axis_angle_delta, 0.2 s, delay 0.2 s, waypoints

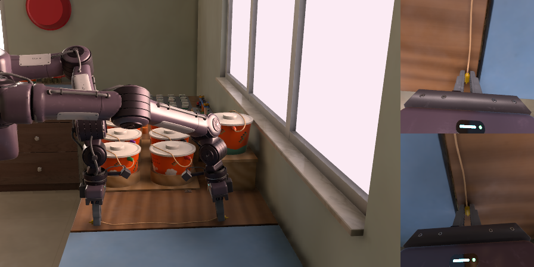R 668 -251 20, 12 -6 -99, 40 92 0, 12. L 331 -102 20, 0 1 -100, -41 -91 0, 12. Base. Camera -27 -1299 644, 49 83 -28, 86 -50 2

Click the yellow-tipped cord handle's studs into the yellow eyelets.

right position: -1.1 0.9 6.7; rotation: 0.01 0.00 1.00 12.7; gripper: 0.8
left position: 2.7 1.8 6.7; rotation: 0.00 0.00 1.00 12.8; gripper: 0.8
base: 0.0 0.0 0.0
